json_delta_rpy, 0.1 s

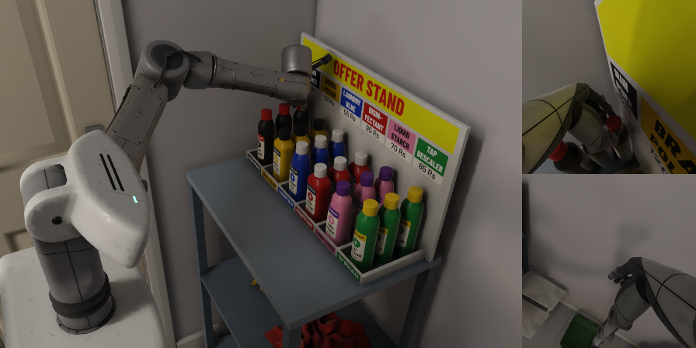R 489 -464 436, 0 0 -100, 100 0 0, 104, tips 9 -10 133, 25 112 135, 7 113 135, -11 113 131. L 742 647 176, 36 2 -93, 3 -100 -1, 24, tips 15 -30 133, 26 -74 136, 7 -68 135, -11 -47 60. Base. Camera 68 -439 826, 37 73 -58, 89 -45 0

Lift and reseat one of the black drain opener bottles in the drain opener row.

{"left": {"position": {"x": -6.1, "y": 0.0, "z": 8.6}, "grip": 0.29, "thumb": {"thumb_x": -1.0, "thumb_y": 3.0, "thumb_z": -0.2}, "index": {"index_x": -0.2, "index_y": -4.3, "index_z": 0.0}, "middle": {"middle_x": 0.0, "middle_y": -4.1, "middle_z": 0.0}}}
